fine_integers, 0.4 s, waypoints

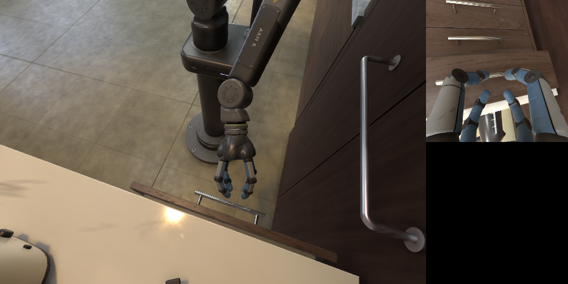R 574 269 831, 78 27 -56, 26 68 69, 43, tips 0 -30 147, 30 0 146, 0 30 146, -30 0 146. Camera 712 266 1360, -43 -18 -89, -33 95 -3
57419,26876,83116,7166,21511,7335,4342,0,-2968,14652,2973,0,14633,1,2974,14633,-2977,0,14634

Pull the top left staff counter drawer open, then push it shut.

61619,28229,79978,7138,21504,7309,3072,0,-2146,14653,2373,0,14637,1,2374,14637,-2378,0,14637
